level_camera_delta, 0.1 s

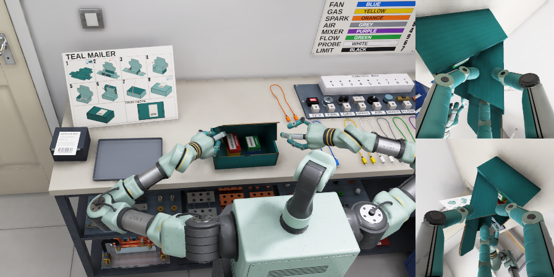R 335 1007 982, -69 49 53, -31 47 -83, 40, tips 0 -28 146, 25 14 147, -24 14 147. L 81 1039 983, 54 38 75, -78 -10 61, 26, tips 0 21 146, 18 -9 147, -18 -11 147. Base. Camera 1977, 3 73 69, 100 -4 0

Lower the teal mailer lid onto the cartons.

R505477523471503492500t500500501i500500499m500500500 L500501501500500500499t500500500i502496501m503503498 B500500500
